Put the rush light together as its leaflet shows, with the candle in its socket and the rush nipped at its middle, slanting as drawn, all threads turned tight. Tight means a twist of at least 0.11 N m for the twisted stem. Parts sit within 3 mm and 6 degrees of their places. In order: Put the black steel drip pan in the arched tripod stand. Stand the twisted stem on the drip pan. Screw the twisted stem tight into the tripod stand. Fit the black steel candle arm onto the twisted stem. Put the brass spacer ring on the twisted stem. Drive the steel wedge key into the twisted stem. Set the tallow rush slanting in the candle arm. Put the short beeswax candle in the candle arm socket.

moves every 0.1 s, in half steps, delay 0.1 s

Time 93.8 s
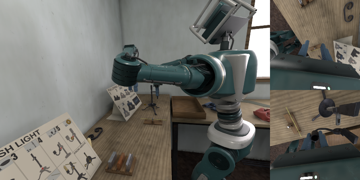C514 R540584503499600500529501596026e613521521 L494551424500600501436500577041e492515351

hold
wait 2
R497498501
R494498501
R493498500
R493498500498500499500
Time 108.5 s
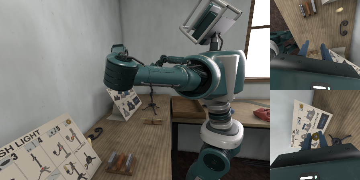C514 R527551550434572522575561525025e637524537 L481551409500600500426500567041e489515336

R516500480473526511500
R516500480472526510500
R516500480472524510500
R516500480474524509500
R516500480474526509500e517496497
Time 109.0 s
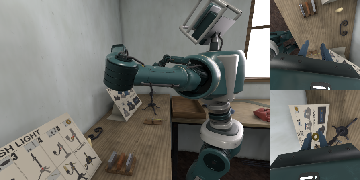C514 R532551545433571520571570491025e642525536 L481551409500600500426500567041e489515336

R516500480474526509500
R516500480472526510500
R517500478472524510500
R516500480473524508500
R516500480473524508500
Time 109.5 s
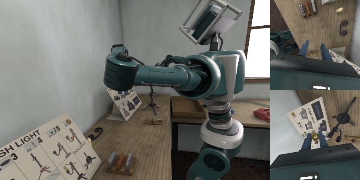C514 R536551539431570518559569458025e647526535 L481551409500600500426500567041e489515336

R516498480471524507500
R517498478471526507500
R516500480473526508500
R516500480472524510500
R516500480472524510500
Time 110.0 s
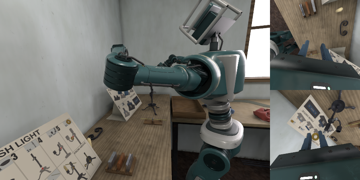C514 R541551534430569516540558429025e652527534 L481551409500600500426500567041e489515336

R516502480471524507500
R517510478471524507500
R517518478471524507500
R516532480471524507500
R516544480471524507500
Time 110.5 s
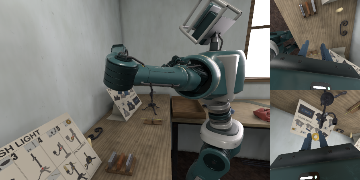C514 R545554528428568514518538409025e657528533 L481551409500600500426500567041e489515336

R517552478471524507500
R517554478471524507500
R517554478469524506500
R517554478469524506500
R517554478471524507500
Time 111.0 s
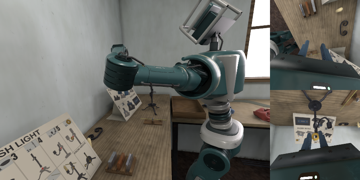C514 R550568522427567512495512401025e663532530 L481551409500600500426500567041e489515336

R516554480472524505500
R512550482472522505500
R507546483475520505500e506506499
R494536491481514504500
R478522500488510504500
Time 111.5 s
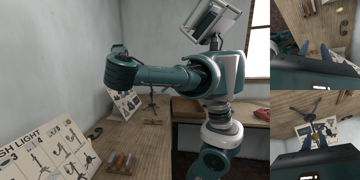C514 R553582518425566510475487404025e666535529 L481551409500600500426500567041e489515336

R471512507494506501500
R472504510
R478498507
R488498504
hold
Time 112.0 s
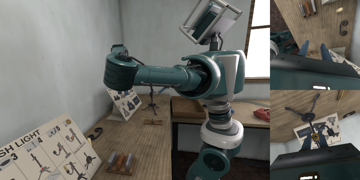C514 R546584519425565510472483406025e660538531 L481551409500600500426500567041e489515336

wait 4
R499500502
R495500504
R491500506500502500500
R490500508500504500500
R488500506
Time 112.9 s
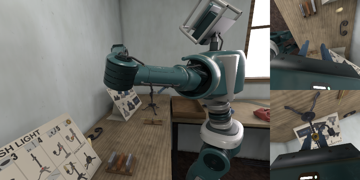C514 R545584520425565511471483406025e658539532 L481551409500600500426500567041e489515336

R485500507
R487500505
R488500504
R491500503
R493500503
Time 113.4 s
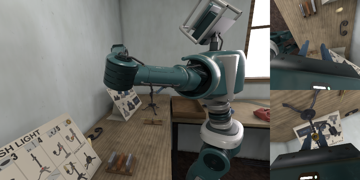C514 R542584522425565512470482406025e655540533 L481551409500600500426500567041e489515336

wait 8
R502500501
hold
hold
R498500503
R495500504
R488500506
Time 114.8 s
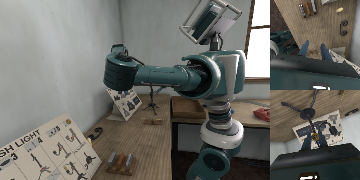C514 R541584522425565512470482406025e654540533 L481551409500600500426500567041e489515336

R484500506
R481500506
R481500506499500502500
R487500505
R493500503
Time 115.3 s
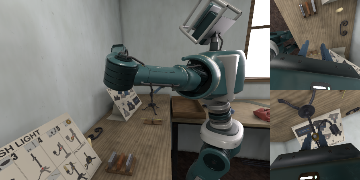C514 R537584523425565511470482406025e651541534 L481551409500600500426500567041e489515336

hold
R499500502
hold
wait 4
R500500500500500500517
hold
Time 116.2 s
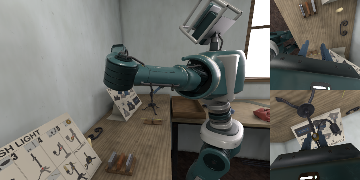C514 R536584524425565511470482406025e650541534 L481551409500600500426500567041e489515336

R500500500
hold
R504500498
R512500496
R527498489
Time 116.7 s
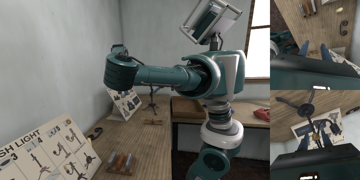C514 R536584524425565511470482406042e650541534 L481551409500600500426500567041e489515336

R543496483
R545486477502496497486
R534468472505488493500e525470495
R515446467507480490500
R499428463511474488500
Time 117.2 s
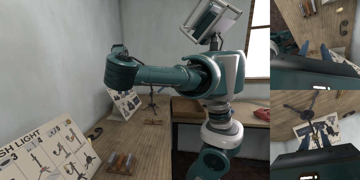C514 R545580519426566509474484405032e658537532 L481551409500600500426500567041e489515336

R488416458512470486500
R482412459513468485500
R481420460513466485500
R482432459513466485500
R484454460513468485500
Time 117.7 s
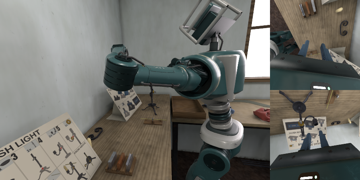C514 R543559508434575498500497400028e649528535 L481551409500600500426500567041e489515336

R484476460513468485500
R484492460513468485500
R484500460512468486500
R484502460512468486500e439480497
R484502460513468485500e440476495
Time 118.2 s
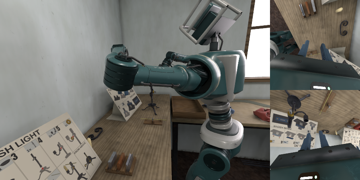C514 R539552497448584489530507405028e632523537 L481551409500600500426500567041e489515336

R486502461513468485500
R486504461513468485500
R486502461513468485500
R484502463512468486500
R484504463512468486500
